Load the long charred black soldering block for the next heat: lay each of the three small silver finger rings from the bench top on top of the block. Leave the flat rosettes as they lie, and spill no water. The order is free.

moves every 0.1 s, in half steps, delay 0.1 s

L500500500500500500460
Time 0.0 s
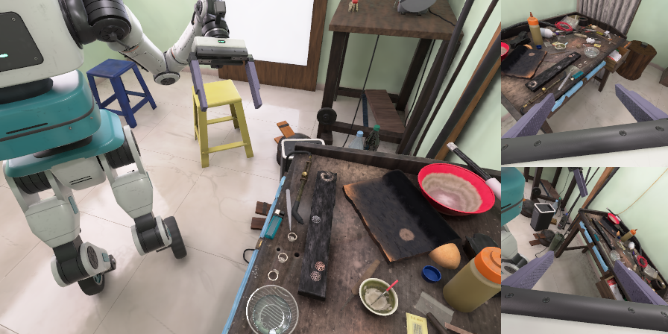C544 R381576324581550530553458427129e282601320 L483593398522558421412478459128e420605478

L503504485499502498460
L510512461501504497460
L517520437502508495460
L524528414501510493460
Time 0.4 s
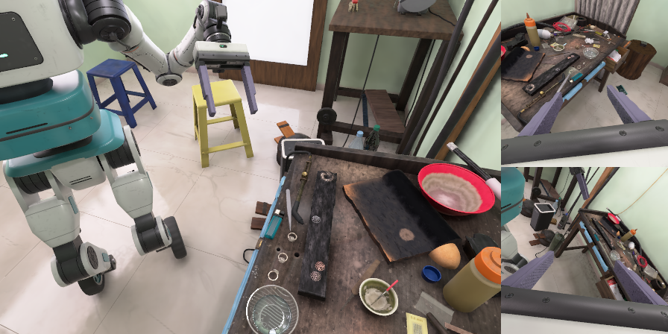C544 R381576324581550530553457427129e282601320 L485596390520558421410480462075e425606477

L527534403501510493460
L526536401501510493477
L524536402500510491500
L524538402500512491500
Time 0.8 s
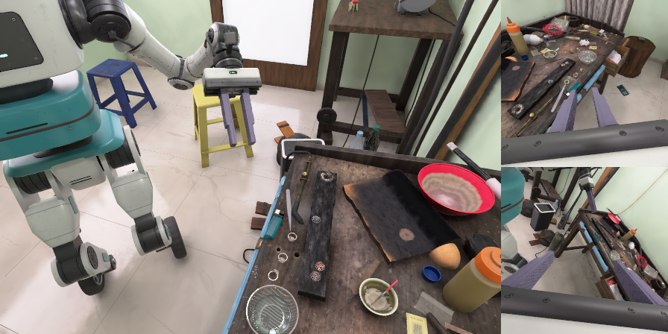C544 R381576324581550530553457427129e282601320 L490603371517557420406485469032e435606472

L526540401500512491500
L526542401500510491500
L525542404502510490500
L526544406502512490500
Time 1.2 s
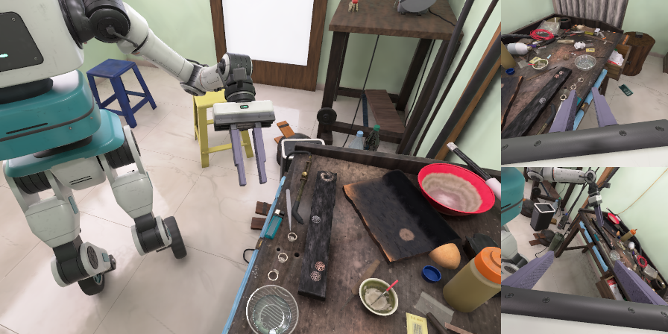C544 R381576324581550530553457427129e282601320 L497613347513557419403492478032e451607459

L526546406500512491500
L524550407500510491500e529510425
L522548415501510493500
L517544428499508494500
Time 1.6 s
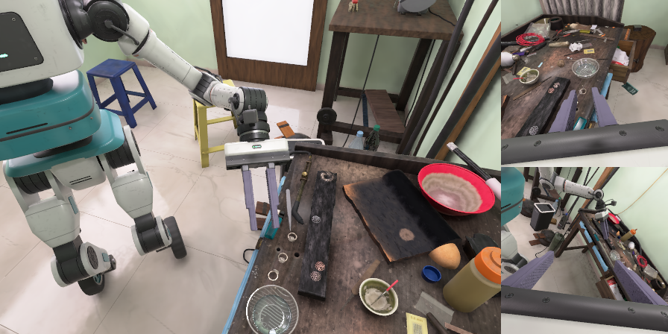C544 R381576324581550530553457427129e282601320 L502623329510557419401498486032e458607447

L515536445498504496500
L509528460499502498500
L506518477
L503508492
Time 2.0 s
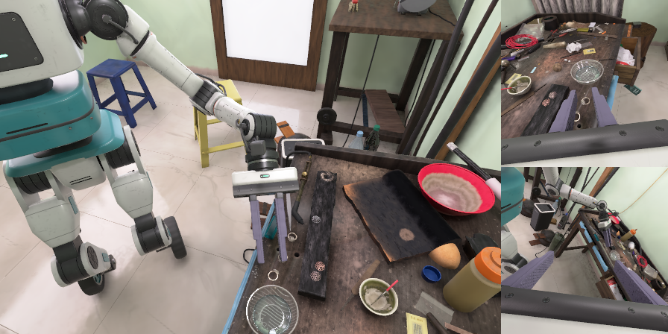C544 R381576324581550530553457427129e282601320 L505630318509557418401500489032e460608436

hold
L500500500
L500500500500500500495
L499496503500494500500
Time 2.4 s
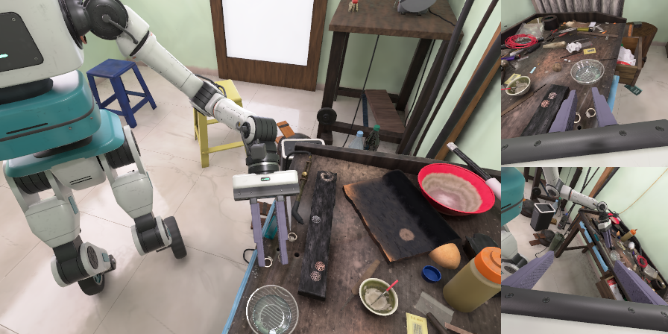C544 R381576324581550530553458427129e282601320 L505630317509557418401500489032e460609435

L497488508500486500500
L493486517501478502500
L490490525503470501500
L489498528502468499500
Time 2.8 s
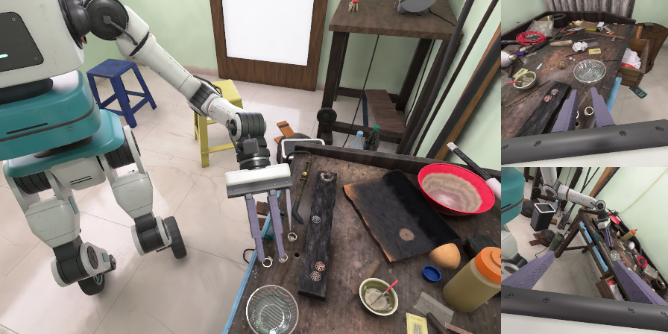C544 R381576324581550530553458427129e282601320 L503628321522558421404500473027e456612438

L490504525500472500500
L495510521501478502500
L497514515500484500500
L497510508500492500500
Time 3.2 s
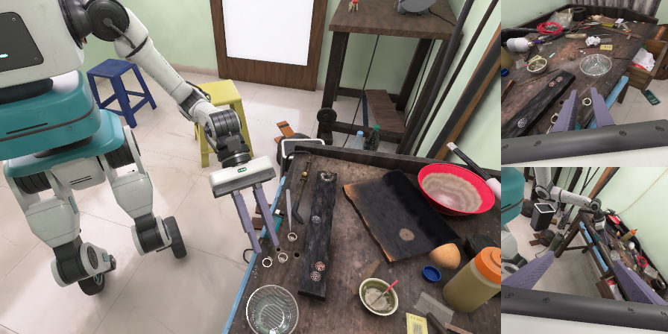C544 R381576324581550530553458427129e282601320 L502629325534558426409500458027e449616439

L498504501
hold
hold
L502502499500498500500
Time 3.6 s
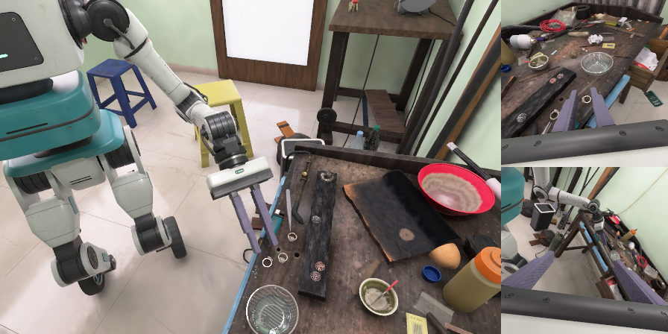C544 R381576324581550530553457427129e282601320 L502630326536558427410500456027e446617439

L506516495500494500500
L510530488500492500500
L512530487500490500500
L511522490500488500500
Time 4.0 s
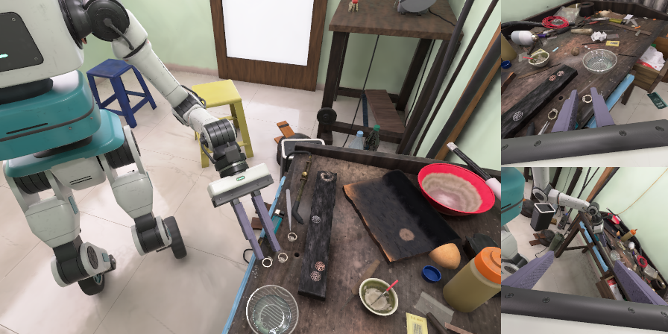C544 R381576324581550530553458427129e282601320 L503635324539558428412500452027e444618437

L506514495
hold
hold
L500502500500500500479
hold
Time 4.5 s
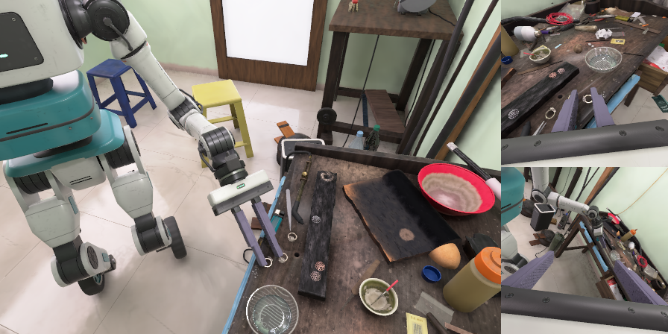C544 R381576324581550530553458427129e282601320 L504637323542558430414500448027e442620434

hold
hold
hold
hold
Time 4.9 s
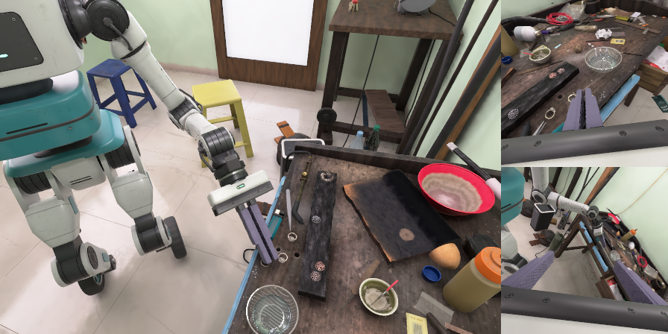C544 R381576324581550530553457427129e282601320 L504637323542558430414500448005e442620434

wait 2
L501484502
L504464503
L523452506
L546452510
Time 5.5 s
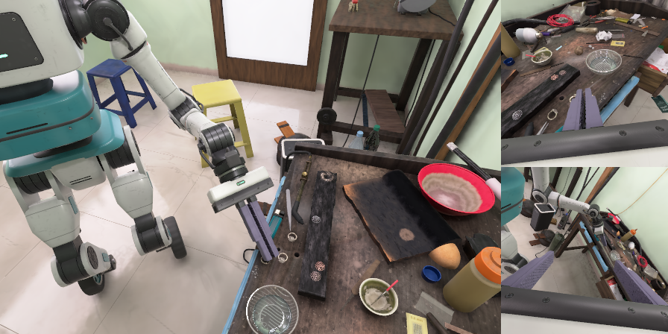C544 R381576324581550530553458427129e282601320 L505633324542558430415500448005e443619433

L567464517499500498500
L580474524
L577490524497500499500e530480507
L565502518497500499500
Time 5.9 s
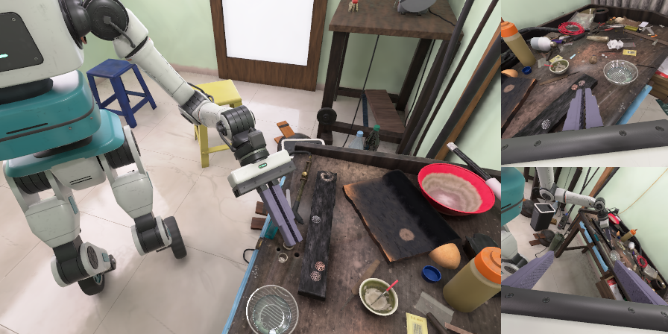C544 R381576324581550530553457427129e282601320 L520625328543557430414500448005e454613434

L548510514
L532512510
L516510505
hold
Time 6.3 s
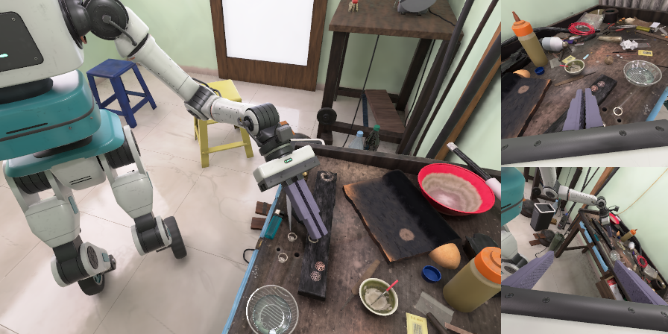C544 R381576324581550530553457427129e282601320 L529627331543556429414500448005e456611435

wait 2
L500500500
L500502500
L503514496
L504526494
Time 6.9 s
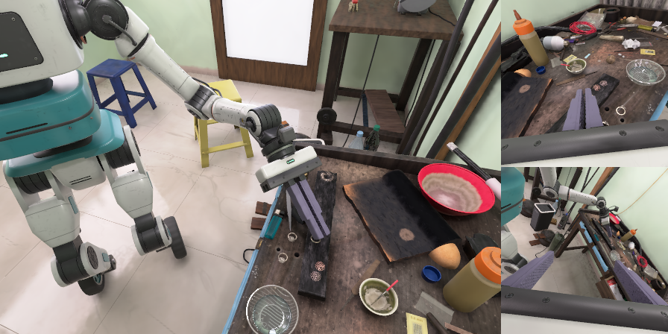C544 R381576324581550530553458427129e282601320 L530627331543556429415500448005e456611435

L502524495
L500514500500500500519
hold
L500500500
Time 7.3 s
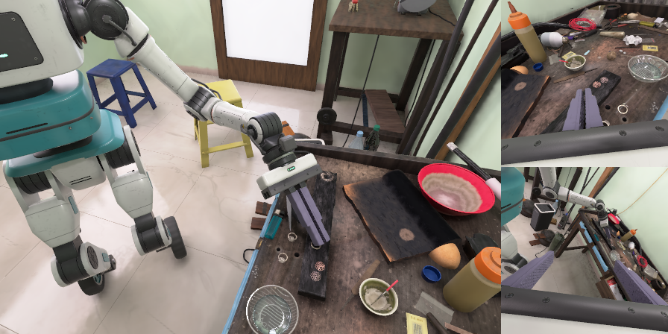C544 R381576324581550530553458427129e282601320 L531632330543556429415500448005e456612435

hold
hold
hold
hold
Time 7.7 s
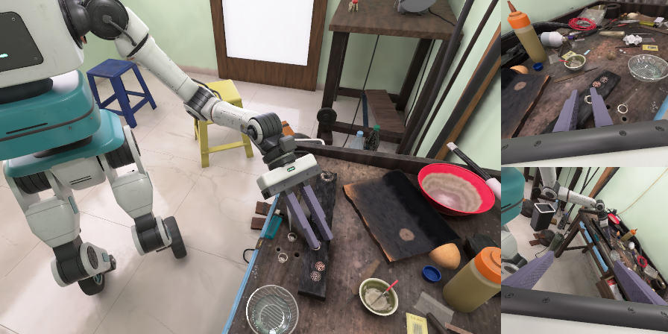C544 R381576324581550530553458427129e282601320 L531632330543556429415500448024e456612434

hold
L500484500
L497470499500500500508
L479468495
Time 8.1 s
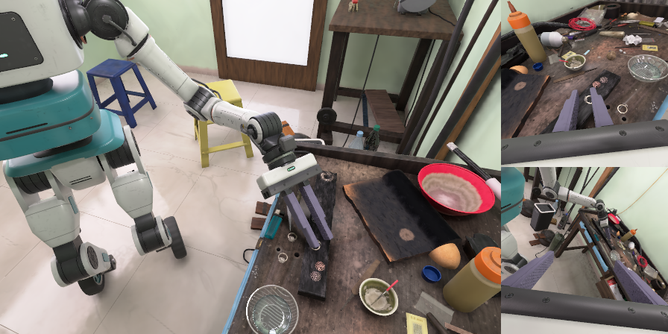C544 R381576324581550530553458427129e282601320 L531631330543556429415500448024e456612434

L456476489
L438490484
L433502483
L440512483503500501500
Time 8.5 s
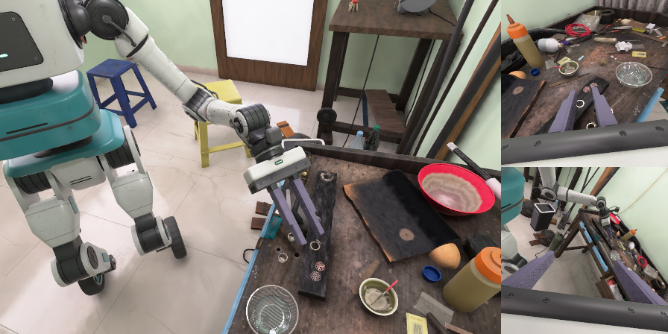C544 R381576324581550530553458427129e282601320 L522625328543556429415500448032e454613434

L452518486
L466522490
L478518493
L489510497
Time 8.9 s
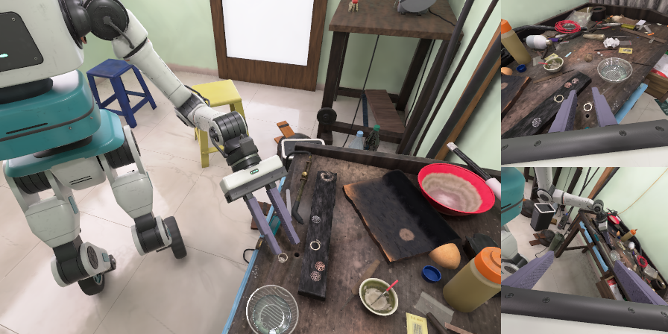C544 R381576324581550530553458427129e282601320 L511629325543557430415500448032e448617433

hold
L500500500
hold
L502504499
L503516496
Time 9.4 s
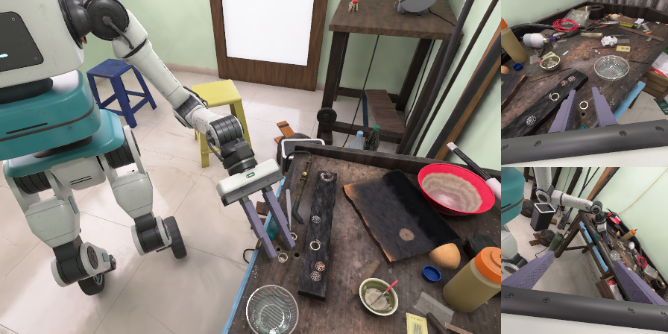C544 R381576324581550530553458427129e282601320 L510630325543557430415500448032e446617433

L503528492
L503530492
L504522494
L501514497
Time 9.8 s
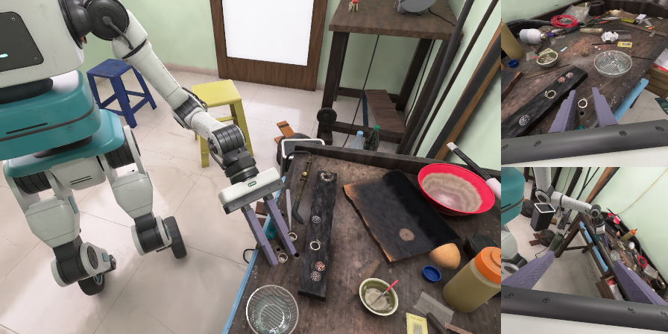C544 R381576324581550530553458427129e282601320 L511636323543557430415500448032e445618433

hold
L500502500
L500500500500500500474
hold
L500500500
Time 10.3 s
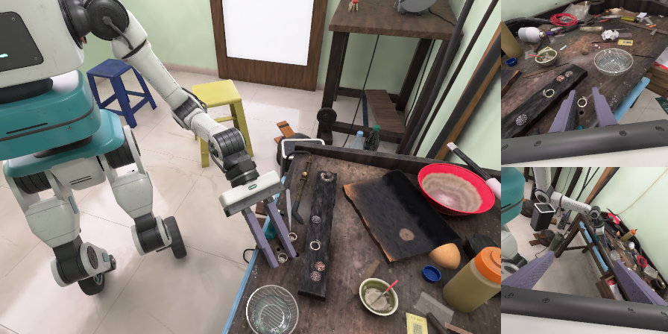C544 R381576324581550530553458427129e282601320 L511637323543557430415500448032e445618432

hold
L500502500500500500497
hold
hold
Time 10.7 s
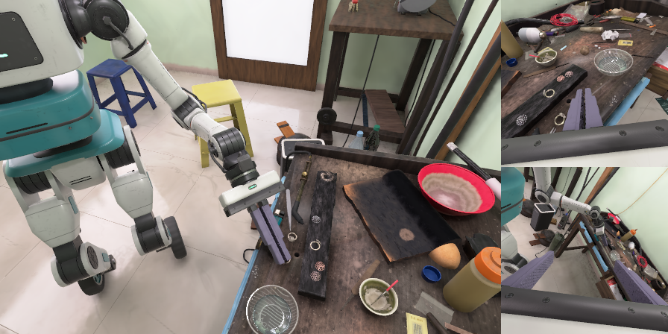C544 R381576324581550530553458427129e282601320 L511637323543557430415500448005e445618433

L500502500501500502507
hold
hold
hold
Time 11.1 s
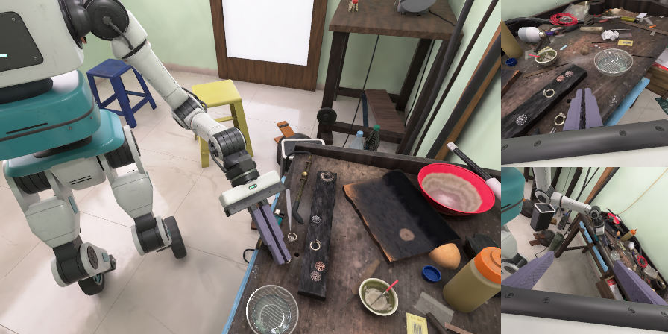C544 R381576324581550530553457427129e282601320 L511637323542557430415500448005e445618432

hold
L500484500
L502466504
L516448519
L531446538
